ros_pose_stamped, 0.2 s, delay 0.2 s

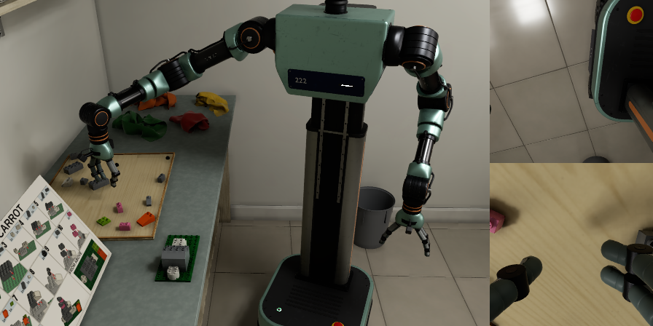R 387 -651 881, -3 -3 -100, -24 -97 4, 47, tips 0 -32 145, 12 31 146, -12 31 147. L 66 299 639, 0 0 -100, 0 -100 0, 126, tips 0 75 145, 12 -74 147, -12 -74 147. Base. Camera 1448 294 1681, -81 -34 -49, -38 92 -2
right_pose: {position: {x: 0.3866, y: -0.6511, z: 0.8805}, orientation: {x: 0.992, y: -0.122, z: -0.014, w: 0.016}}
right_gripper: {position: 0.0465}
right_thumb: {thumb_x: 0.0000, thumb_y: -0.0322, thumb_z: 0.1454}
right_index: {index_x: 0.0115, index_y: 0.0314, index_z: 0.1465}
right_middle: {middle_x: -0.0115, middle_y: 0.0314, middle_z: 0.1469}
left_pose: {position: {x: 0.0660, y: 0.2995, z: 0.6388}, orientation: {x: 1.000, y: -0.002, z: -0.002, w: 0.000}}
left_gripper: {position: 0.1261}
left_thumb: {thumb_x: 0.0000, thumb_y: 0.0751, thumb_z: 0.1454}
left_index: {index_x: 0.0115, index_y: -0.0741, index_z: 0.1465}
left_middle: {middle_x: -0.0115, middle_y: -0.0741, middle_z: 0.1465}
base: {forward: 0.0000, left: 0.0000, turn_left: 0.000}

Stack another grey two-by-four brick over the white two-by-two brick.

right_pose: {position: {x: 0.3423, y: -0.7260, z: 0.8743}, orientation: {x: 0.984, y: -0.179, z: -0.006, w: 0.012}}
right_thumb: {thumb_x: 0.0000, thumb_y: -0.0325, thumb_z: 0.1454}
right_index: {index_x: 0.0115, index_y: 0.0308, index_z: 0.1464}
right_middle: {middle_x: -0.0115, middle_y: 0.0315, middle_z: 0.1469}
left_pose: {position: {x: 0.0659, y: 0.2996, z: 0.6387}, orientation: {x: 1.000, y: -0.001, z: -0.002, w: 0.001}}
base: {forward: 0.0000, left: -0.0001, turn_left: 0.000}
